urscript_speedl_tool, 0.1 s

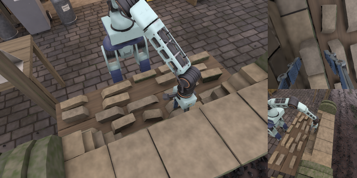R 165 755 372, 1 100 -1, -35 1 93, 72. Base. Camera 919, -8 81 58, 100 10 0

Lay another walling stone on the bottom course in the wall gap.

speedl(in_tool([0.133, 0.071, -0.061, 0.00, 0.00, 0.00]), a=5)
rq_move(123)
set_base([0.000, 0.000, 0.00])
